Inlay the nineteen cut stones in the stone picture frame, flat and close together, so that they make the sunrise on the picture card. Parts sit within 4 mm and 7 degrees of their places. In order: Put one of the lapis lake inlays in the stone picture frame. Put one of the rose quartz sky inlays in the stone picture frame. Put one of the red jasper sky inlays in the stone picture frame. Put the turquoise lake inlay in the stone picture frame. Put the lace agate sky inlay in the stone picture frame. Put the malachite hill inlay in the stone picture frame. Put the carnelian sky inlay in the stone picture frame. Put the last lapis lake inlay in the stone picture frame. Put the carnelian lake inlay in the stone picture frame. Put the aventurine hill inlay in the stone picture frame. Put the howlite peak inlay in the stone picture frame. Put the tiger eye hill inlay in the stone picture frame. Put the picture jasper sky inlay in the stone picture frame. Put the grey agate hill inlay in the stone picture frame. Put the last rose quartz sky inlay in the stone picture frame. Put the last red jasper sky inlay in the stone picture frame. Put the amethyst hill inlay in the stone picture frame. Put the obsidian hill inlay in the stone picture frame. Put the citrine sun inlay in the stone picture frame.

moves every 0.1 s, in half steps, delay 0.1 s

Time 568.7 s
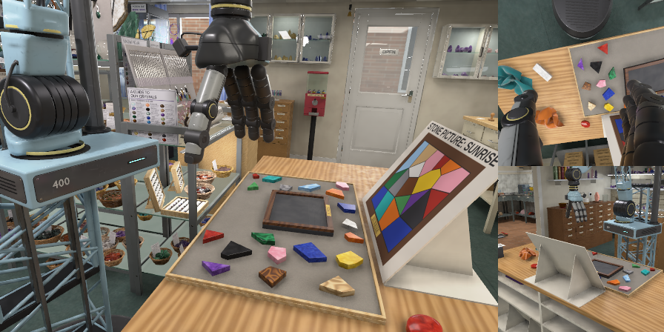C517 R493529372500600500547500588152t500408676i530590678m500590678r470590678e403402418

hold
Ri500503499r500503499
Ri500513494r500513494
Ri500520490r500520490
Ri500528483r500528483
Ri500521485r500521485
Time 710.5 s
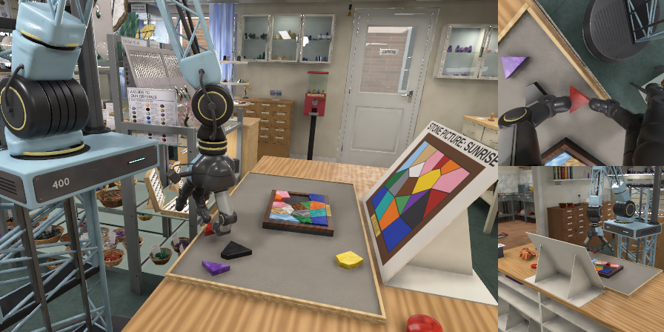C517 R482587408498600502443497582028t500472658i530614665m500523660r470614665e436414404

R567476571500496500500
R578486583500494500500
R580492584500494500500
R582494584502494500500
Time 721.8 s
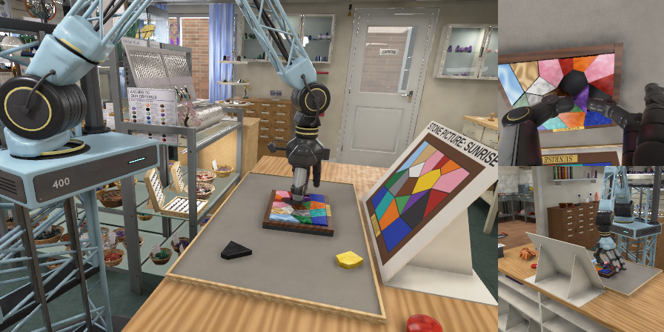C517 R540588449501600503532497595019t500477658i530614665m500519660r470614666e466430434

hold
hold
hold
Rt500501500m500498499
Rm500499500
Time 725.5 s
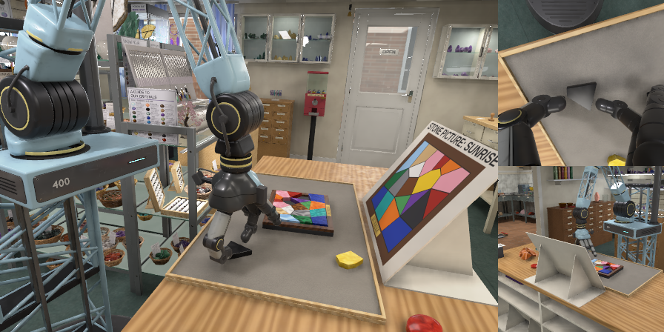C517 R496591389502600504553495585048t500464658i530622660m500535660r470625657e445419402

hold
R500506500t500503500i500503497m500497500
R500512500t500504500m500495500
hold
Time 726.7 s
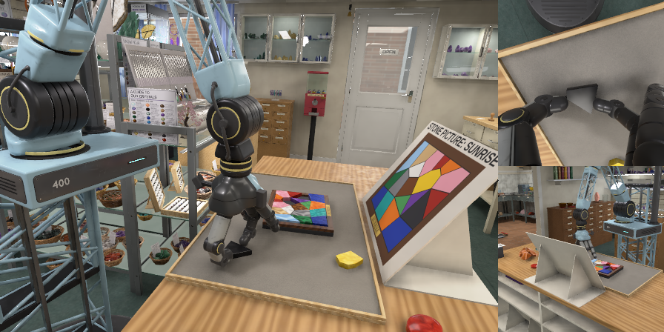C517 R496593389502600504553496585040t500467658i530618663m500530660r470618663e446420401

R507468514500516500500
R516464527500530500500i500498501r500498501
R527468542500546500500i500497502
R532478552500558500500i500496503
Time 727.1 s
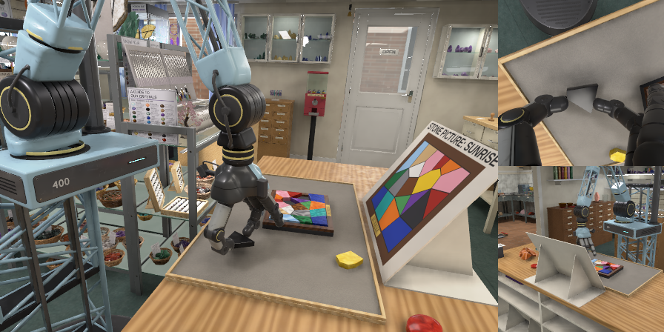C517 R498587392503600504563495578040t500467658i530617663m500530660r470614666e443417406

R534488556500564500500
R534492556500562500500
R534494556500562500500e515504565
R536494556500564500500e515506569
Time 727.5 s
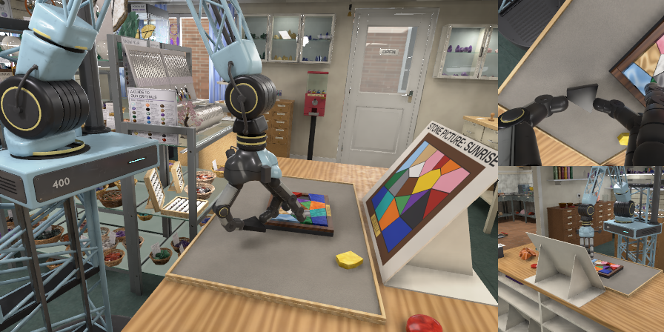C517 R505584403504600502590495543040t500467658i530614666m500530660r470613666e444416419

R534496558500564500500e515508567
R536496558500564498500e513510567
R536498558500564498500
R536498560500566500500
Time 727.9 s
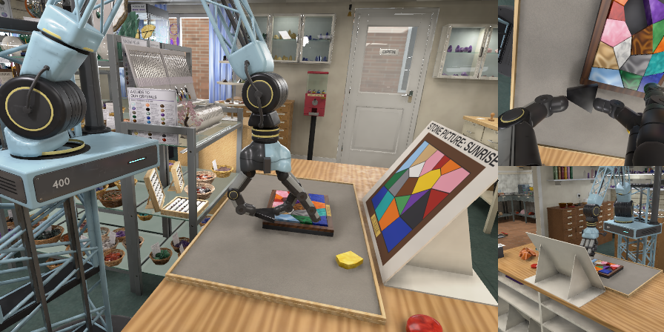C517 R513583414505600500600495496039t500467658i530613666m500530660r470613666e448418433

R536498559500568500500
R539498561500570498500
R539500563500570500500
R541500563500570500500
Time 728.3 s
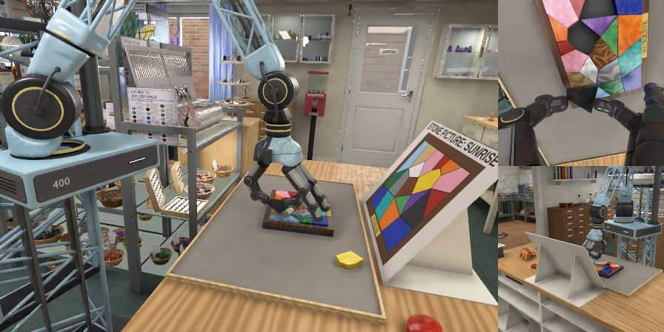C517 R521582427504600497585495447039t500467658i530613666m500530660r470613666e450421449

R541500561500570500500
R539500563500572498500e508538586
R539502563500572498500
R539504563500568500500
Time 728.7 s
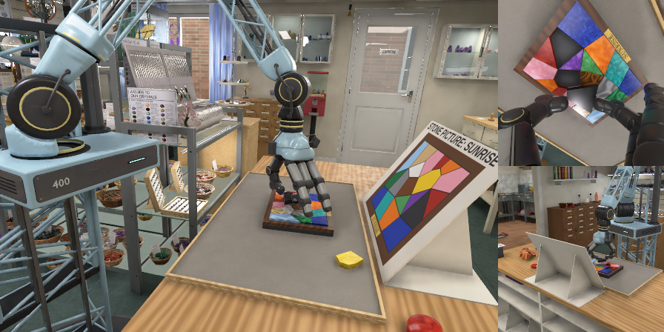C517 R530582440502600495546495411039t500467658i530613666m500530660r470613666e453428466

R538504555500566500500
R534504548500558500500
R527506542500548500500
R518510531500534500500
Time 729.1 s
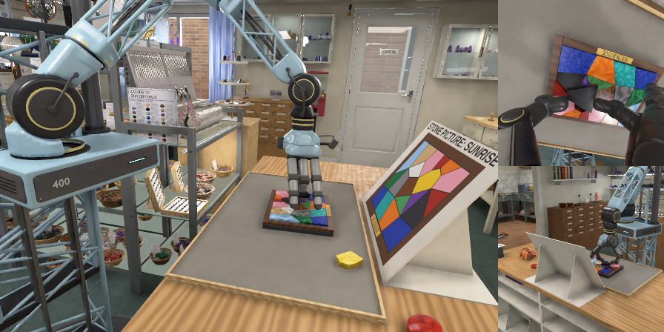C517 R538583453500600495499495400039t500467658i530613666m500530660r470613666e455437481

R513510519500524498500
R507510512500512498500
R502508504500504500500
R500506500
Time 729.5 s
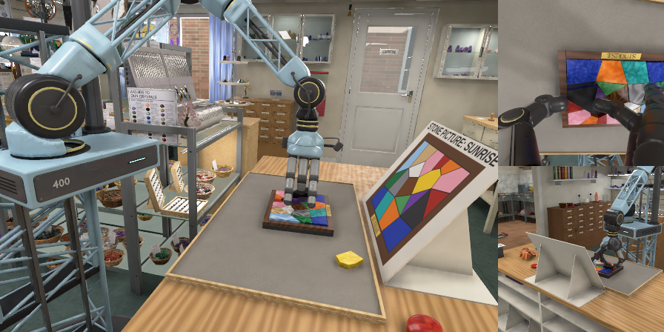C517 R541585458499600494479494402039t500467658i530613666m500530660r470613666e456442486

hold
hold
hold
R500500500502502502500
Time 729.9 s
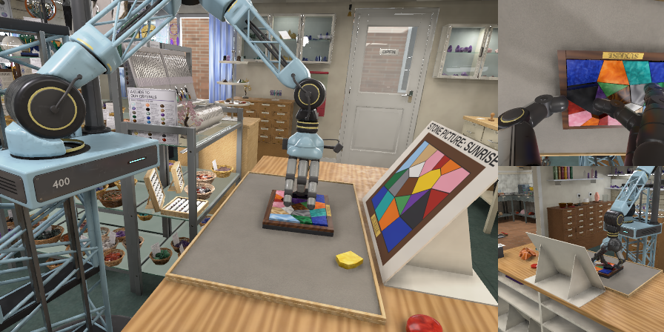C517 R541586458499600495479494402039t500467658i530613666m500530660r470613666e457443486

R500500500502502504500
R500504500
R500508502
R500508502
